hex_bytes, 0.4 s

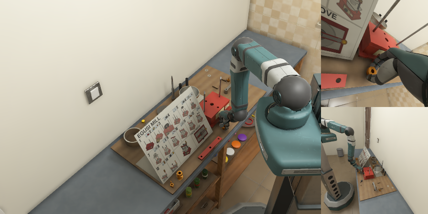R 244 1343 1152, 0 100 0, -26 0 97, 23, tips 15 27 124, 24 65 125, 6 66 125. Base. Camera 1378, -6 71 70, 100 8 0

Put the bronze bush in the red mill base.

80280169B800800800E97800800800800800800800800800800800800
